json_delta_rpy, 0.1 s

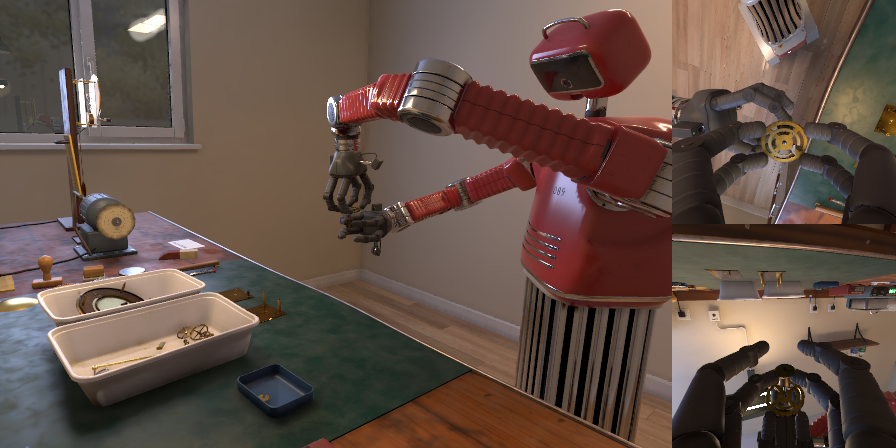R 522 -94 142, 50 86 0, -86 50 0, 31, tips 18 -23 147, 18 23 146, -18 14 144, -18 -12 144. L 525 -89 189, -6 -11 -99, 50 86 -12, 36, tips 19 26 130, 18 -25 130, -18 -24 130, -18 24 130. Camera 440 992 375, 11 -97 -20, -99 -11 2

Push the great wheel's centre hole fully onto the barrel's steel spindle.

{"left": {"position": {"x": 0.0, "y": 0.4, "z": -3.0}, "grip": 0.17}}
